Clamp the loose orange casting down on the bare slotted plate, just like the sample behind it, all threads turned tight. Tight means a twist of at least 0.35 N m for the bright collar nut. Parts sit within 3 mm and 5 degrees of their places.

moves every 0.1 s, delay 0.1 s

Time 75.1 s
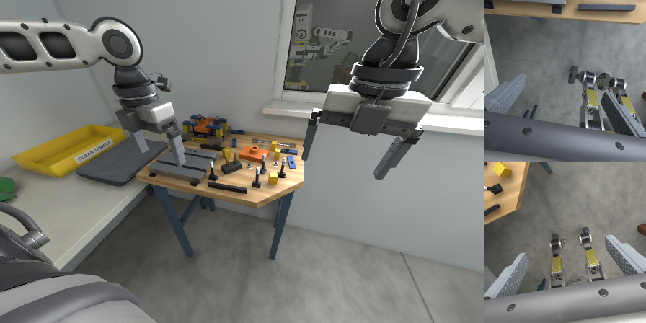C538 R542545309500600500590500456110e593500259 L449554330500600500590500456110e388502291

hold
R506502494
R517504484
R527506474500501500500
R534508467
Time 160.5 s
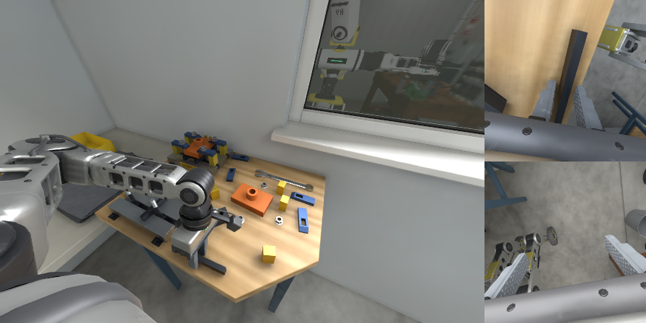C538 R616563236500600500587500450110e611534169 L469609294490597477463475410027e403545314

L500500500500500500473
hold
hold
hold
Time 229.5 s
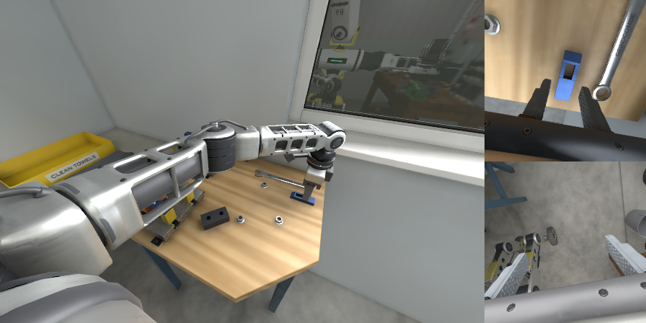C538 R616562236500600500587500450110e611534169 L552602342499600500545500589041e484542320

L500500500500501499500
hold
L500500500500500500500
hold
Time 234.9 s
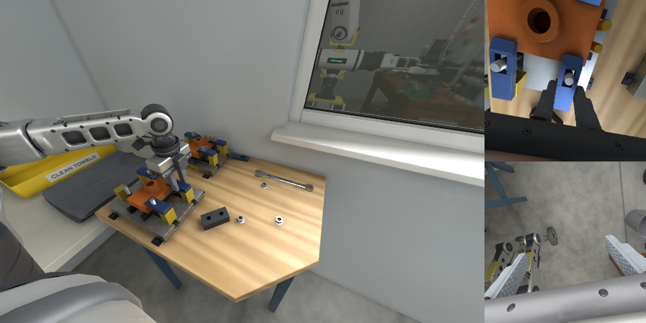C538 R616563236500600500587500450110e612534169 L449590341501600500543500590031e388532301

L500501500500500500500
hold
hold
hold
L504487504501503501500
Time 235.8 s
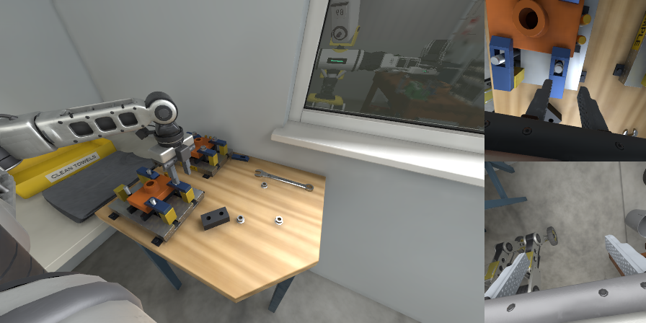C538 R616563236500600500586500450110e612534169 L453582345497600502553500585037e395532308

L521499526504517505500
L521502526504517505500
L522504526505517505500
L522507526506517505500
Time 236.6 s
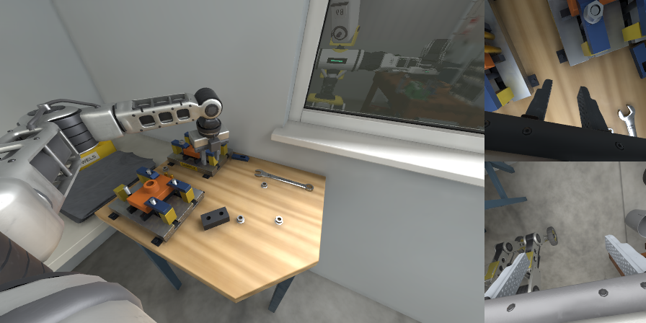C538 R616562236500600500587500450110e612534169 L472585368489597521588500548037e416534323

L523511526506517502500e520500509
L523511526507517502500e520502508
L523510526507517502500e520505507
L523511526507517501500e519506506
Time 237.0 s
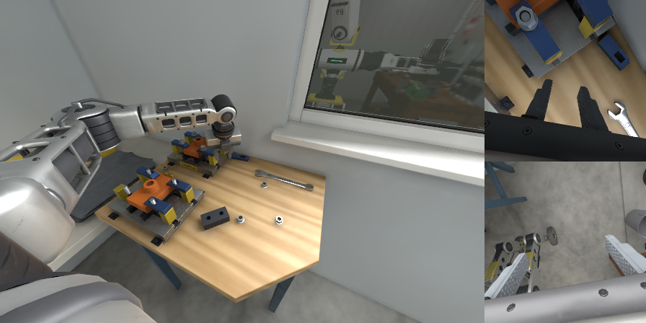C538 R616562236500600500586500450110e611534169 L482590379492594532597501524037e425535327

L524511526507517500500e517505505
L524511525507517500500
L524511526507517500500
L524511526507517499500
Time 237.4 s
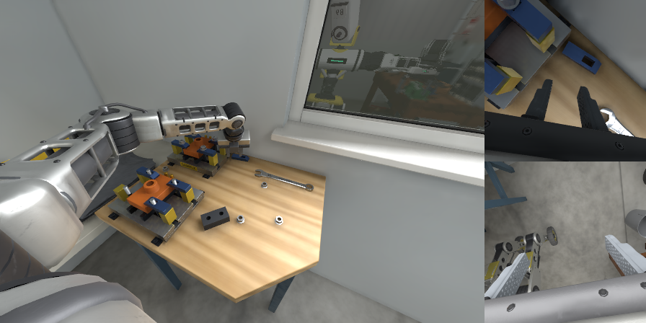C538 R616562236500600500587500450110e612534169 L492595391500591542600500498037e433538329

L524511525507516499500
L522509522506515499500
L519508519505513498500
L511504512503508498500
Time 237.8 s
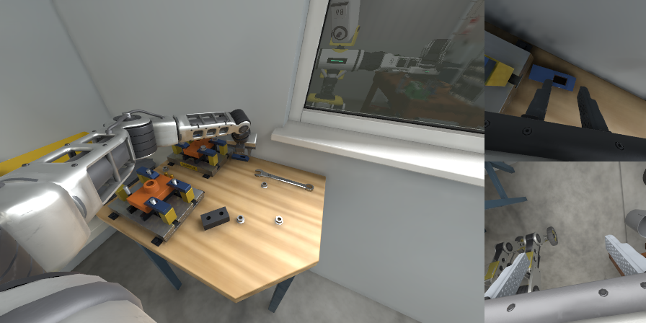C538 R616562236500600500587500450110e612534169 L502599401512586549597501475037e440541329

hold
L500500500501500500500
hold
hold
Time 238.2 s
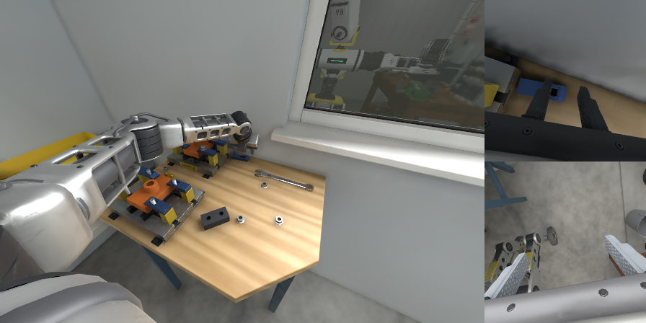C538 R616562236500600500587500450110e612534169 L504600403515585550596500471037e441542329

L500507500
L499514499499499500500
L500515499
L500511500
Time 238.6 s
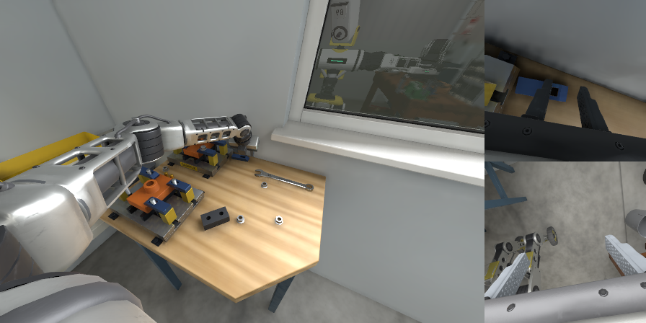C538 R616562236500600500587500450110e612534169 L504604403515585550596500472037e442544329

L500508500
L500505499
L499503497e498497500
L498501494
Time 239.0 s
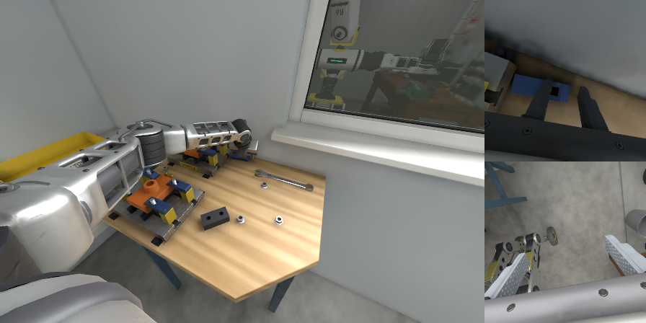C538 R616562236500600500586500450110e612534169 L504607402515585550596500471037e442545329

L497500489
L496500483
L495500480
L495501479
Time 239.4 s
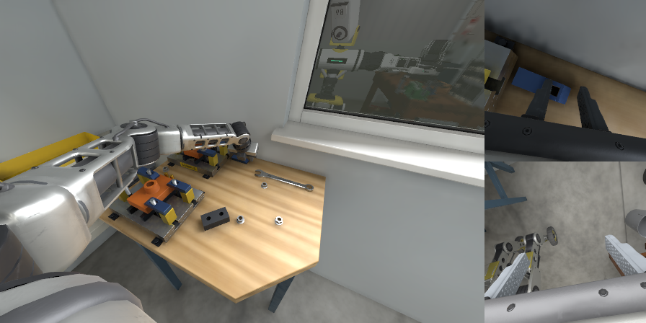C538 R616563236500600500587500450110e611534169 L502607397515585550596500472037e436544328

L496501480
L495501482
L497501487
L498501491
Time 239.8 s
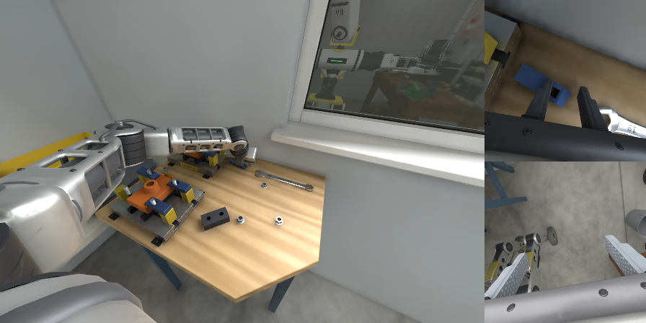C538 R616563236500600500586500450110e611534169 L500607389515585550596500471037e430544327

L499496496
L499491499
L500490501
hold
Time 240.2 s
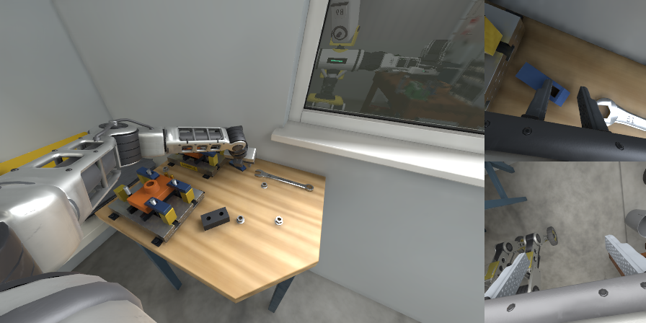C538 R616563236500600500586500450110e611534169 L500605387515585550596500472037e429543327

hold
hold
L499500501495498501500
L496500501489496503504
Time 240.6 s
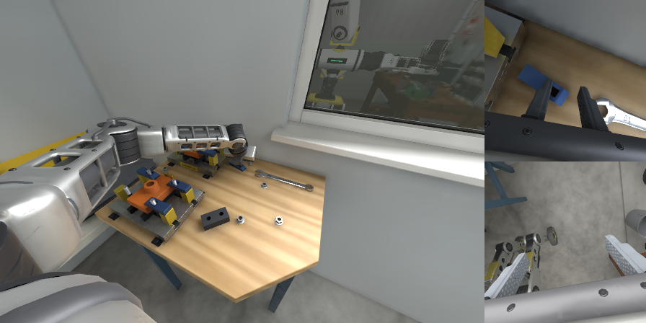C538 R616563236500600500587500450110e612534169 L500604387514586549596500472037e430543327

L495499501486496504500
L494499501485496504500
L495499501485496503500
L495499500485496503500e520493504
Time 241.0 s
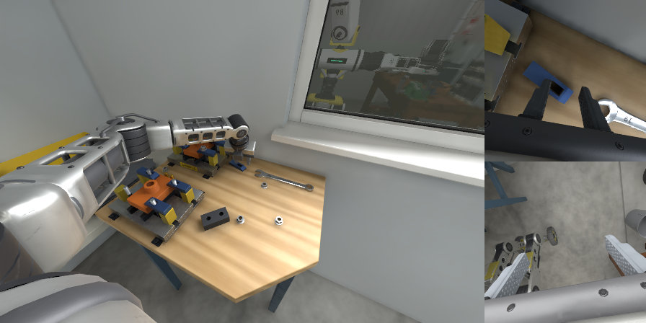C538 R616563236500600500587500450110e611534169 L498604388507595531598500478041e437541329

L495499500485496503500e525495505
L495498501485496503500
L495499500486496503500
L496499500488493502500
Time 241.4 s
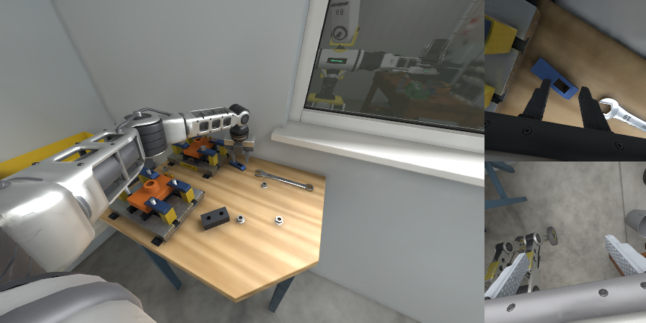C538 R616562236500600500586500450110e612534169 L496603388502600509599500484041e448540330

L498499499493479500500
L499499500498464500500
L498500500500456501500
L500500500500454500500
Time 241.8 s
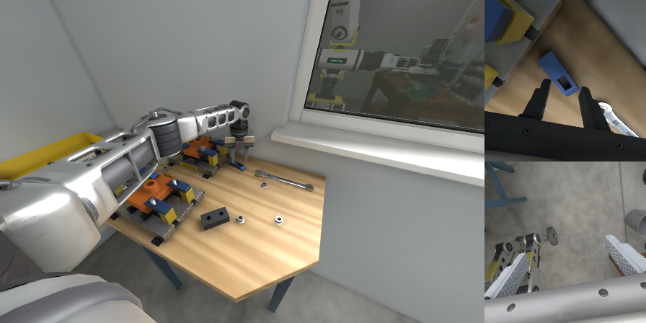C538 R616562236500600500587500450110e612534169 L495602388500600500598500522041e453540330

L500501500500455500500e500498500
L500500501500458500500
L500499501501473500500
L500500500500490500500
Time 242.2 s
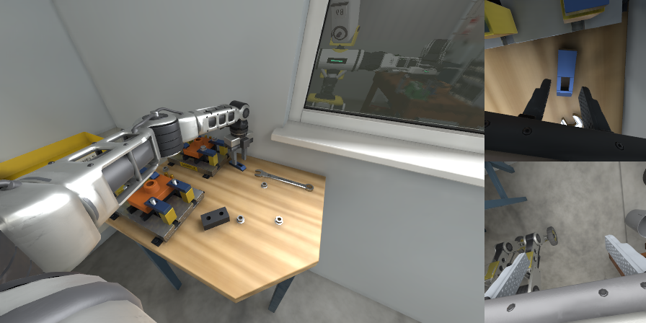C538 R616563236500600500587500450110e612534169 L495602388500600500566500575041e453540330

hold
hold
L500509499
L500517499
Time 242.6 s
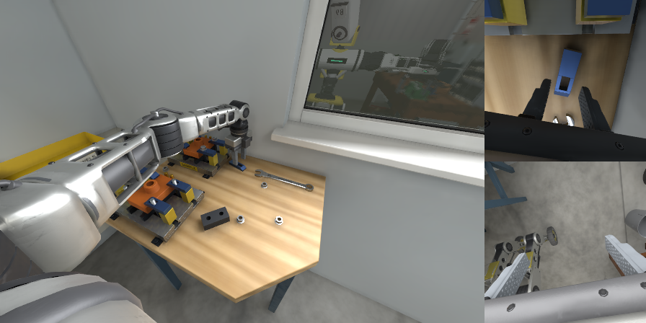C538 R616563236500600500587500450110e612534169 L495603388500600500563500577041e453540330

L499519500
L500514501
L500508500
hold
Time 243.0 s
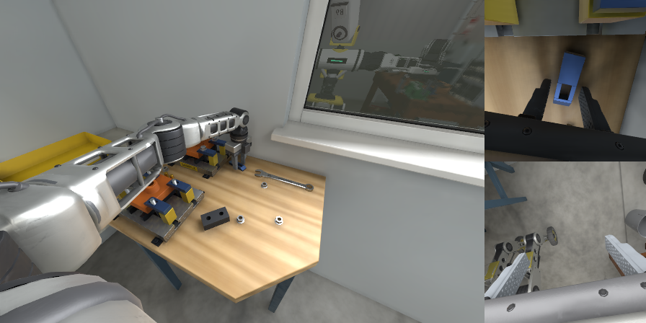C538 R616563236500600500586500450110e612534169 L495610388500600499564500577041e455544329

L500500500
L500500500501500500460
L500500500500500500460
L499500500500500500460
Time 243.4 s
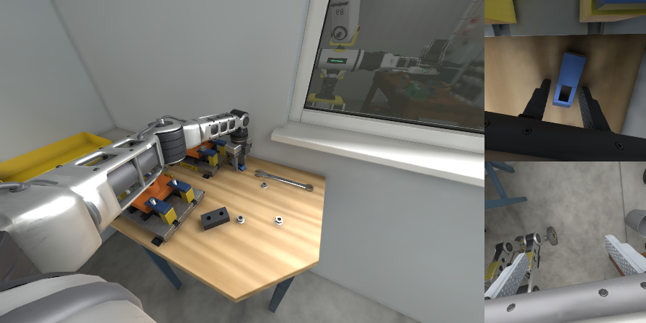C538 R616563236500600500586500450110e612534169 L495610388500600500564500577027e454544329

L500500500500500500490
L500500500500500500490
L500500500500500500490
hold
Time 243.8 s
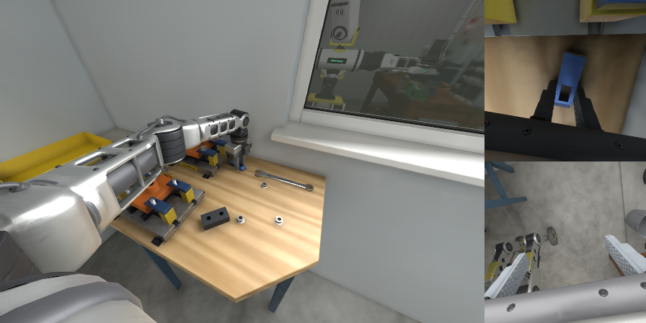C538 R616563236500600500586500450110e612534169 L495610388500600500564500577025e454544329

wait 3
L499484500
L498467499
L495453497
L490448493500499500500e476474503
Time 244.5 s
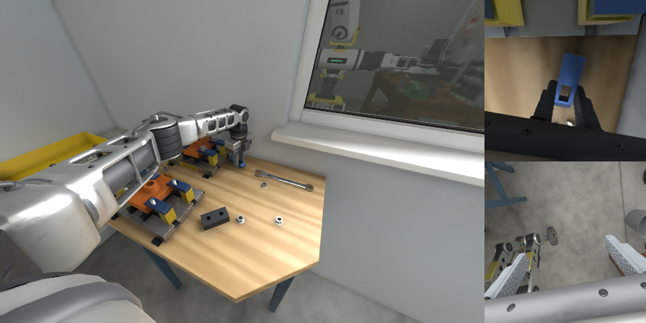C538 R616563236500600500587500450110e612534169 L494601387500600500564500577026e449538330

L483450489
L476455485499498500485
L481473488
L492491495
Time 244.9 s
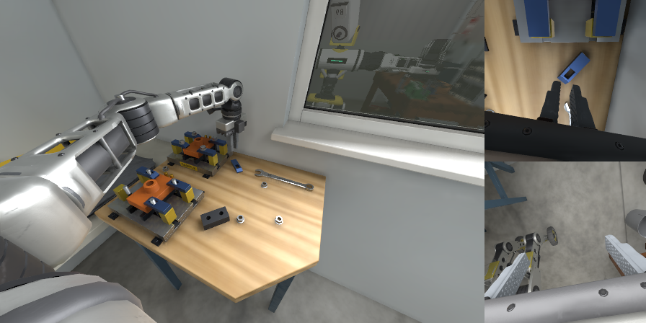C538 R616562236500600500587500450110e612534169 L486580383500600501562499579000e436530330

hold
L500500500500500500540
L501506502500504500540
L504517506500511500529
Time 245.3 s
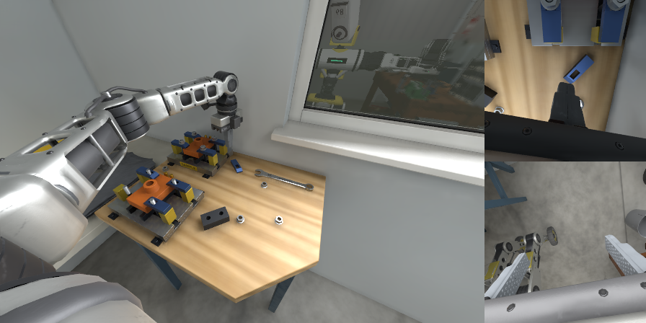C538 R616562236500600500587500450110e612534169 L485580382500600500562499578028e436530330

L507526509500516500500
L507529509500517500500
L507528510500518500500
L507528510500518500500
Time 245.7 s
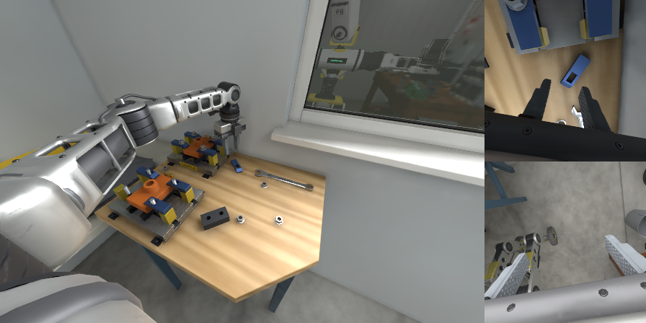C538 R616562236500600500587500450110e612534169 L488590386500600500579500562041e443535330

L507527509500517500500
L506525508500516500500
L504517506500511501500
L502507503
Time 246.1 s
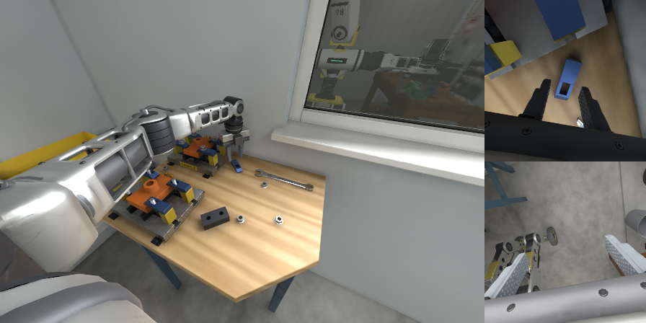C538 R616562236500600500587500450110e612534169 L490602389500600499591500541041e451540330

L500501500501501500500
L499500500
hold
L501505500
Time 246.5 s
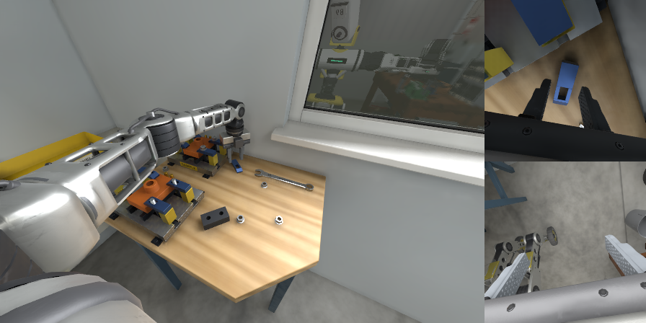C538 R616562236500600500586500450110e612534169 L491602390500600500592500539041e451540330

L500513500
L499518500
L500516500
L500511500
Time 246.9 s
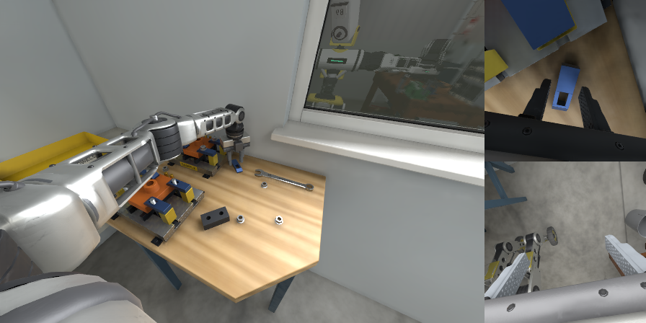C538 R616562236500600500586500450110e612534169 L490608390500600500592500539041e453543329

hold
hold
L500500500500500500460
L500500500500500500460
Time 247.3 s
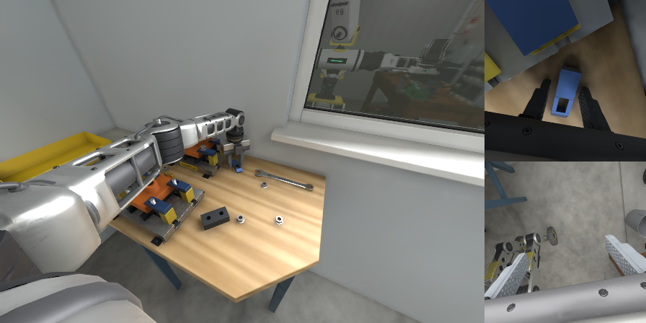C538 R616562236500600500587500450110e612534169 L491610390500600500592500539041e453544329

L500500500500500500460
L500500500500500500490
L500500500500500500490
L500500500500500500490
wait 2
L500484500
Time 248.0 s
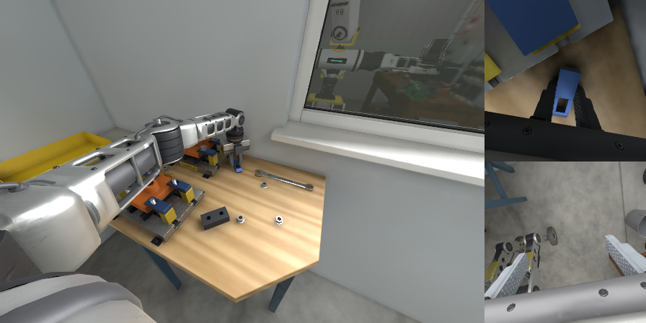C538 R616562236500600500587500450110e612534169 L490610390500600500592500539025e453544329

L500467500
L498453499e486475503
L494449496499498500500
L482452489499495500500
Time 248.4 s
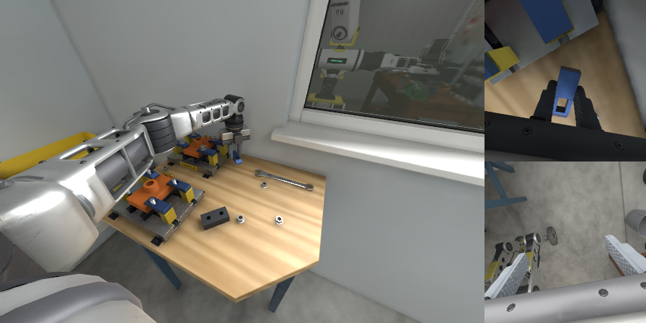C538 R616562236500600500587500450110e612534169 L489592389500600500592500540025e447535331

L471460482500493500500
L461471477500491500500
L457479473499489499500
L454487471499489499500e445496482
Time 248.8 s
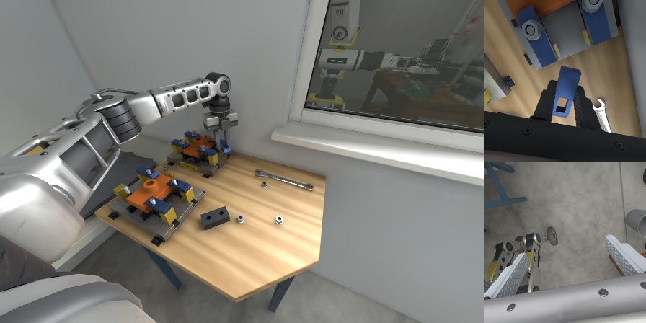C538 R616562236500600500587500450110e612534169 L474579380500600500586500551025e425530327

L453491471500489500500e448496477
L453495471500488500500e452498474
L453497471499488500500e455500471
L452499471499488500500e458500468
